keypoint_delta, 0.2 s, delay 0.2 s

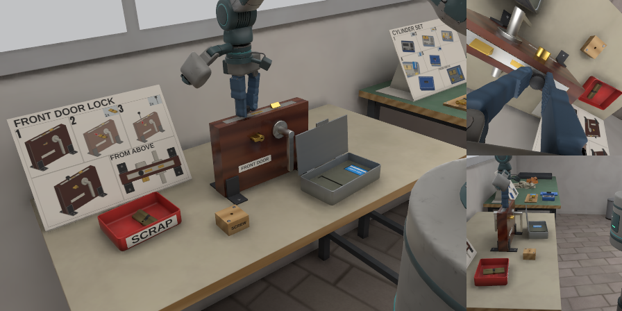R -2 371 1016, 0 100 1, -67 0 -74, 23. Camera 1379, -3 44 90, 100 7 0

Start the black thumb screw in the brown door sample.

R494502510493499467512499537
